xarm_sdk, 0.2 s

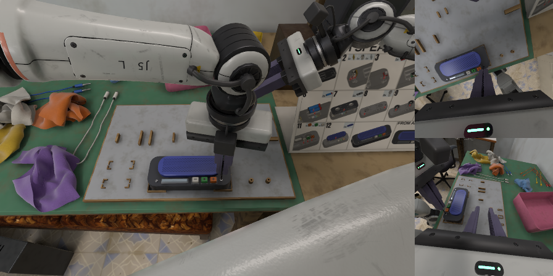R 454 -221 186, 31 71 -63, 93 -38 3, 26. L 319 -129 121, 0 0 -100, -52 -85 0, 2. Base. Head -21 54. Camera 138 -26 513, 55 -21 -81, -35 -94 0
right.set_servo_cartesian([454.2, -221.3, 186.0, 176.8, -50.9, 70.3])
right.set_gripper_position(173)
left.set_servo_cartesian([318.6, -129.3, 120.9, 179.9, 0.1, -31.6])
left.set_gripper_position(14)
base.move(0.0, 0.0, 0.0)
head.move(-20.6, 54.1)

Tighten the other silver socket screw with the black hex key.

right.set_servo_cartesian([454.2, -221.4, 186.0, 176.9, -50.9, 70.3])
left.set_servo_cartesian([318.1, -130.4, 120.7, 179.9, 0.1, -4.1])
left.set_gripper_position(0)
head.move(-20.7, 54.1)
